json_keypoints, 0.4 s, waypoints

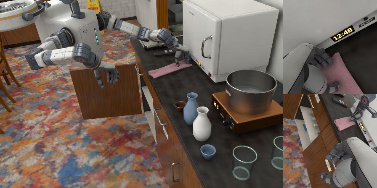R 432 -278 931, 1 0 -100, 1 100 0, 30, tips 15 24 124, 21 69 126, 4 69 125, -13 69 122, -27 72 110. L 572 235 816, 2 0 -100, -57 -82 -1, 43, tips 15 -17 124, 21 -76 125, 4 -75 125, -13 -77 122, -27 -78 109. Camera 1138 -977 1494, -50 67 -55, 84 54 -10
{"right": {"points": [431.2, -278.2, 1051.3, 431.8, -303.2, 931.3, 432.5, -253.4, 931.3], "thumb": [15.1, 24.3, 123.9], "index": [21.0, 69.5, 125.6], "middle": [4.0, 68.8, 125.0], "ring": [-12.6, 69.5, 121.9], "little": [-27.4, 71.7, 109.5]}, "left": {"points": [569.9, 234.6, 935.8, 553.7, 208.6, 815.6, 589.8, 260.4, 816.1], "thumb": [14.9, -17.1, 124.0], "index": [20.9, -75.8, 125.1], "middle": [4.0, -74.9, 124.7], "ring": [-12.5, -76.9, 121.7], "little": [-27.5, -78.4, 109.4]}}

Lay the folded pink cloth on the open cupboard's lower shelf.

{"right": {"points": [431.9, -277.6, 1051.6, 432.4, -302.8, 931.6, 433.1, -252.8, 931.5], "thumb": [15.2, 24.1, 123.9], "index": [21.0, 69.7, 124.8], "middle": [4.0, 68.9, 125.0], "little": [-27.3, 71.9, 109.5]}, "left": {"points": [571.5, 235.9, 931.8, 555.6, 213.4, 811.9, 587.1, 257.7, 811.8], "thumb": [14.9, -22.2, 124.0], "index": [21.0, -71.8, 125.1], "middle": [4.2, -70.6, 124.8], "ring": [-12.5, -71.9, 121.7], "little": [-27.5, -74.4, 109.4]}}
